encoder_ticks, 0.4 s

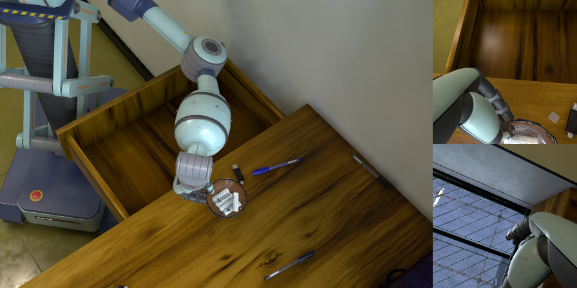R joints 16 35 -8 143 -126 45 -73, 441 -83 1128, 10 98 17, 99 -8 -14, 96, tips 15 -12 123, 21 106 124, 4 106 125, -13 107 122. L joints 55 61 -43 70 72 -110 -96, 475 571 863, -10 57 -82, 23 81 53, 2, tips 15 -37 123, 21 -54 125, 4 -55 125, -12 -49 122. Torso joints 348. Camera 1054 608 1986, -54 -2 -84, -13 99 5
2230,2446,1955,3679,616,2559,1215,96,15,-12,123,21,106,124,4,106,125,-13,107,122,2669,2740,1561,2845,2863,797,957,2,15,-37,123,21,-54,125,4,-55,125,-12,-49,122,348

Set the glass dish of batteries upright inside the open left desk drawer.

2230,2447,1956,3681,617,2560,1216,96,15,-12,123,21,106,124,4,106,125,-13,107,122,2649,2797,1530,2954,2917,832,1029,0,18,-53,117,20,-42,120,5,-47,121,-12,-47,121,348
